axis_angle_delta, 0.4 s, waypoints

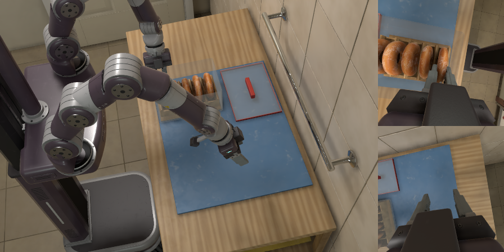R 551 -246 190, 42 0 -91, 1 -100 0, 60. L 355 141 116, 0 -42 -91, -100 -1 0, 21. Base. Camera 365 -935 1392, 3 56 -83, 98 -17 -8

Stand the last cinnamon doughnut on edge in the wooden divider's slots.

right position: 0.0 0.0 0.0
left position: 0.0 0.1 -2.1; rotation: 0.43 -0.74 0.51 0.3; gripper: 1.9
base: 0.0 0.0 0.0
